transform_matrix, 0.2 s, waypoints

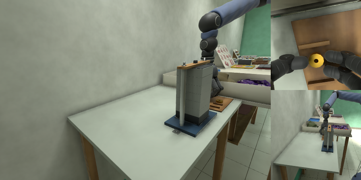R 557 -466 20, 0 0 -100, -75 66 0, 27, tips 0 -25 159, 15 25 160, -15 25 160. Camera 657 305 286, 34 -90 -29, -94 -33 -6
matrix: -0.657 -0.754 -0.002 0.557 -0.754 0.657 0.003 -0.466 -0.001 0.003 -1.000 0.020; gripper: 0.027; thumb: 0.000 -0.025 0.159; index: 0.015 0.025 0.160; middle: -0.015 0.025 0.160

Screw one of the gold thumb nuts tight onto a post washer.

matrix: -0.664 -0.747 0.001 0.557 -0.747 0.664 0.002 -0.466 -0.002 0.001 -1.000 0.014; gripper: 0.021; thumb: 0.000 -0.023 0.159; index: 0.015 0.020 0.160; middle: -0.015 0.020 0.160
